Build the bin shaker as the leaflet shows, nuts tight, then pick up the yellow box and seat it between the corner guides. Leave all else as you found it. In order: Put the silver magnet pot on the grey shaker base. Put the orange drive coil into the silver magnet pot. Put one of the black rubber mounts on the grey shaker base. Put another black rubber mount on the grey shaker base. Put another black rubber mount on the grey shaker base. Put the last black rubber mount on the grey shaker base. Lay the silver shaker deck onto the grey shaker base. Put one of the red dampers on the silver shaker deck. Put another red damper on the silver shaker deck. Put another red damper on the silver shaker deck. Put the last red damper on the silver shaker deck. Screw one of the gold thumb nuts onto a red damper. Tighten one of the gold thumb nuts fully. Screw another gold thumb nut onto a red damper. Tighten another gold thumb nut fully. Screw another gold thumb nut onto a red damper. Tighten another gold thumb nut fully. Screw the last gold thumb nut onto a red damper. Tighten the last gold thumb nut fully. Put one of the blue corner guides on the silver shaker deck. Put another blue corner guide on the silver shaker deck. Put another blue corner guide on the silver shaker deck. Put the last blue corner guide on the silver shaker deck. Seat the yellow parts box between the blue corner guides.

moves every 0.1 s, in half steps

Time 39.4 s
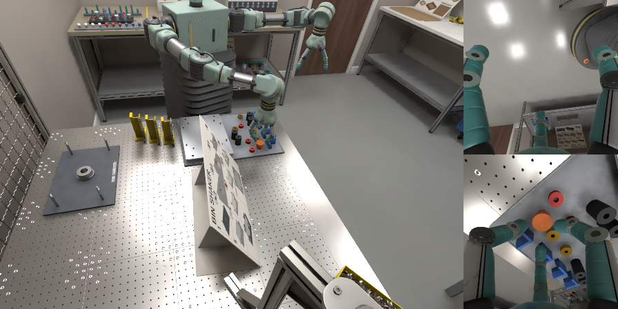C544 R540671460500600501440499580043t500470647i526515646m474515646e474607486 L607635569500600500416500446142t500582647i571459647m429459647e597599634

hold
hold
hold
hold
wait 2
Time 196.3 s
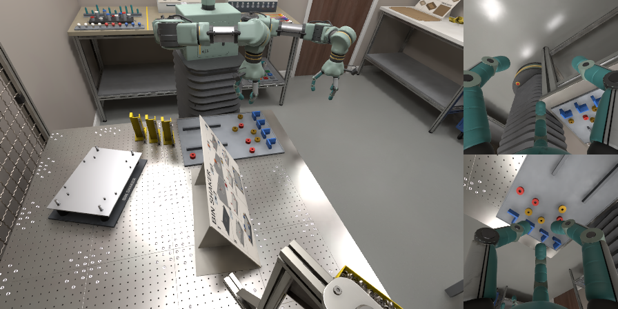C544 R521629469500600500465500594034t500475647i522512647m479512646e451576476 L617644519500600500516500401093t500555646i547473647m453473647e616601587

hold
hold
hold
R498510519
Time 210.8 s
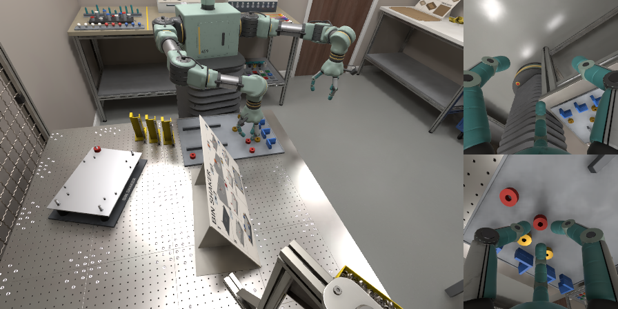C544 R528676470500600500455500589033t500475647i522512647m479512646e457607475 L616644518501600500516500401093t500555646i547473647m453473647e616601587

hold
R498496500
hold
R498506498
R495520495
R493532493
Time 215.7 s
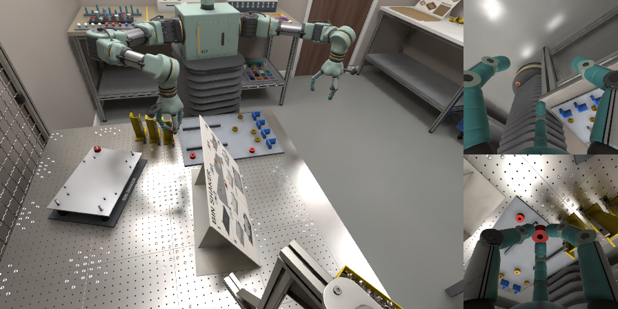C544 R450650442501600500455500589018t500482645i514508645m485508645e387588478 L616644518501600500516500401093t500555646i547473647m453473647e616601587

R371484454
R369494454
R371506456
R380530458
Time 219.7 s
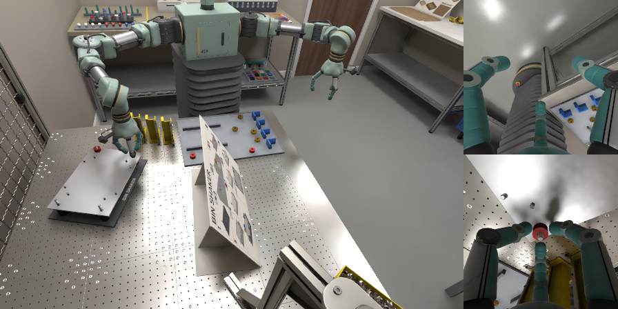C544 R411668428501600499455501589029t500477646i519511646m480511646e371598487 L616644518501600500516500401093t500555646i547473647m453473647e616601587

R498398519500498500500
R503382538500496500500t500498500i502501500m498501500
R515380558500492500500
R537392576500488500500m499501500
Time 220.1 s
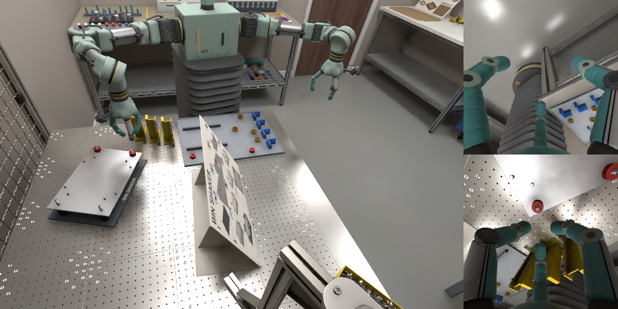C544 R413649435501600498452502588033t500475647i521512646m479512646e368591490 L616644518501600500516500401093t500555646i547473647m453473647e616601587

R561410584500484500500
R585434583502482500500
R605456578502480500500
R618476573502480502500
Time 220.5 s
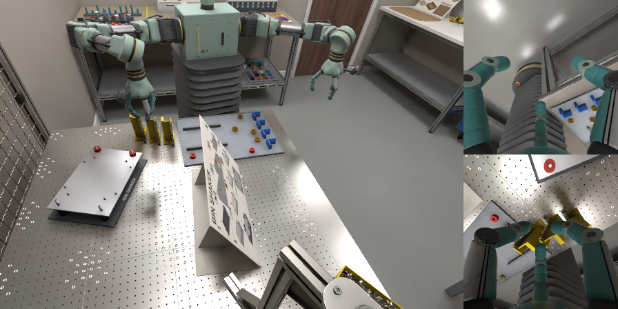C544 R427639447501600499443502582033t500475646i521512646m479512646e369586490 L616644518501600500516500401093t500555646i547473647m453473647e616601587

R627492565502480500500
R630504560502480500500
R630514552500480500500
R632522548500480500500
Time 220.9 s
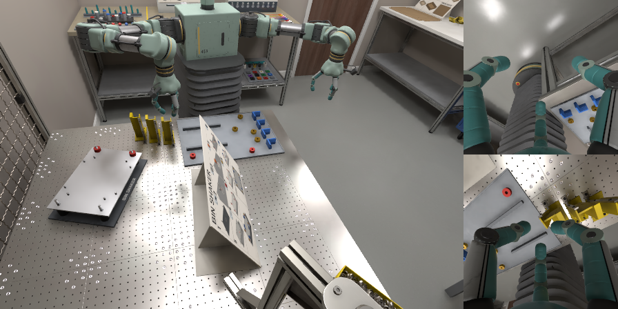C544 R449640456500600499434501575033t500475646i521512646m479512646e381584482 L616644518501600500516500401093t500555646i547473647m453473647e616601587

R633530544500480500500
R632534538502480498500
R633538533502480498500
R630542530500480498500
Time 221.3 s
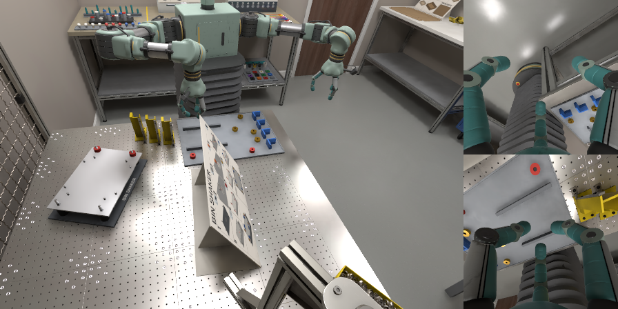C544 R472646462500600500426500567033t500475646i521512646m479512646e399586474 L616644518501600500516500401093t500555646i547473647m453473647e616601587

R631546526500480498500
R630548522500480498500
R629552516500480500500
R628554510500480500500
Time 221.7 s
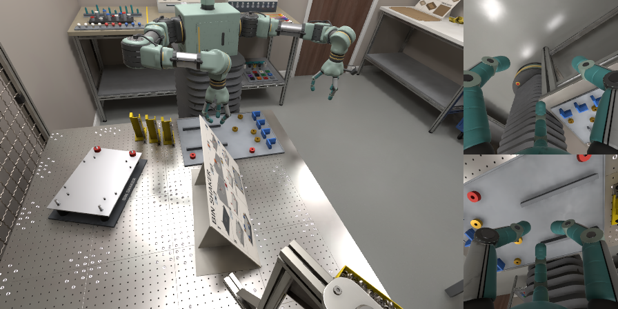C544 R491653465500600500420500559033t500475646i521512646m479512646e421590470 L616644518501600500516500401093t500555646i547473647m453473647e616601587

R625558506500482500500
R624560498500482498500
R622562491498482498500
R618564477498482498500
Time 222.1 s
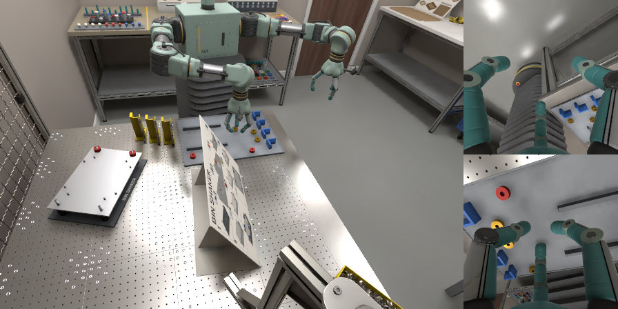C544 R515665464500600500413500549033t500475646i521512646m479512646e443596470 L616644518501600500516500401093t500555646i547473647m453473647e616601587

R609566463498482498500
R589560452500484498500
R560546450500486498500
R532528457
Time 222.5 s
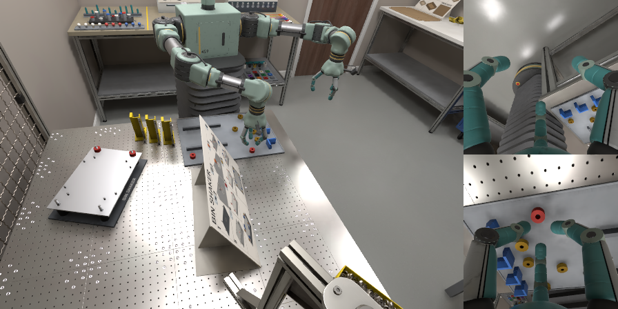C544 R530674456500600501409499541033t500475646i521512646m479512646e462603476 L617644518501600500516500401093t500555646i547473647m453473647e616601587

hold
hold
R498498498
hold
hold
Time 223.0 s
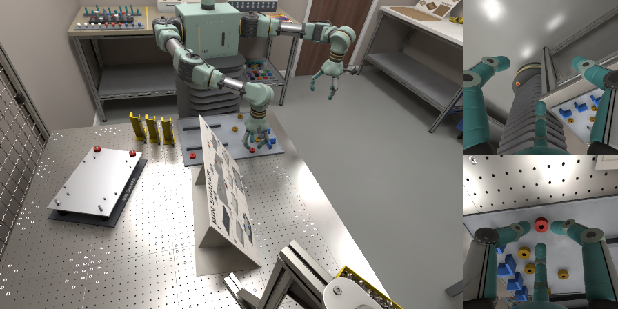C544 R531676453500600500408500540033t500475646i521512646m479512646e465605478 L616644518501600500516500401093t500555646i547473647m453473647e616601587

R496514503
R494530503498500500500
R494540503
R494534501
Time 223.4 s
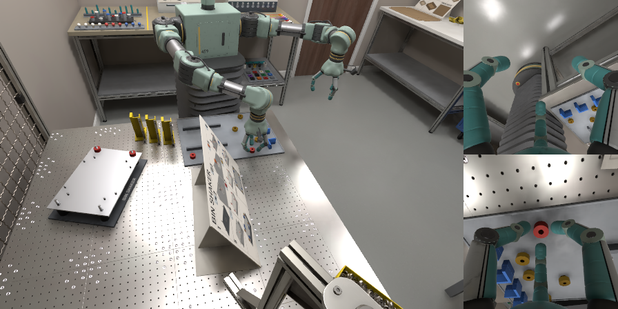C544 R531681454500600500408500540033t500475646i521512646m479512646e465608478 L616644518501600500516500401093t500555646i547473647m453473647e616601587

R496520501
hold
R496502503
Rt500504500i497498500m503498500
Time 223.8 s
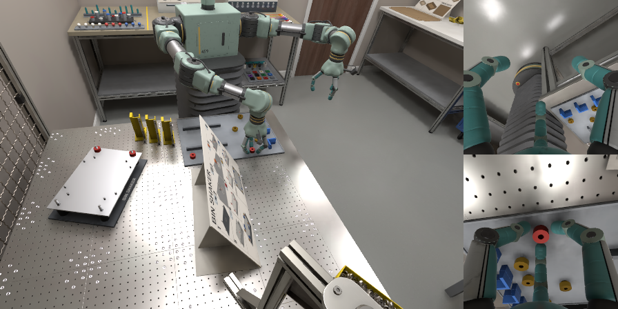C544 R531683453500600499408500540033t500475646i521512646m479512646e465609478 L616644518501600500516500401093t500555646i547473647m453473647e616601587

Rt500511500i491495500m509495500
Rt500503499i495498499m504498499
Rt500502500i498499500m501499500
Rt500503499i497498499m503498499
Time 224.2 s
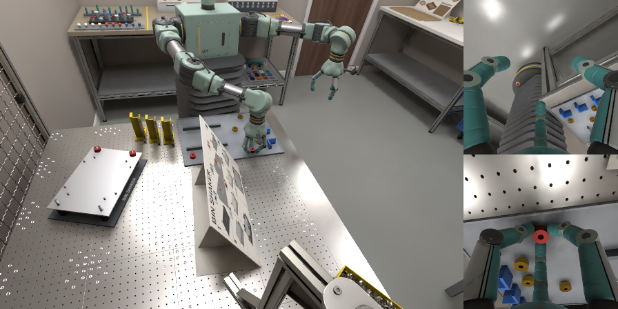C544 R531683454500600499408500540022t500481646i517510646m483510646e465610478 L616644518501600500516500401093t500555646i547473647m453473647e616601587

Rt500509497i491495496m509495496
Rt500512495i485491492m515491492
Rt500512494i484491491m516491491
hold
